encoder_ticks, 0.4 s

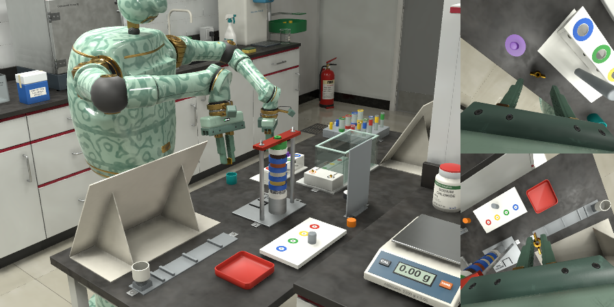R joints 106 52 -98 111 117 -108 128, 484 -265 275, 17 -13 -98, -57 -82 1, 15. L joints 76 74 -99 106 96 -75 66, 393 404 73, 1 0 -100, 15 -99 0, 55. Torso joints 340. Base. Camera 1000 -1520 794, -35 87 -35, 93 36 -3
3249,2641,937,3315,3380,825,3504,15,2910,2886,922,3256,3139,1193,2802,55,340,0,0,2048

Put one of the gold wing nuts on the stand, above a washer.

3276,2464,953,3227,3430,816,3501,0,2910,2886,923,3256,3139,1193,2802,55,340,0,0,2048
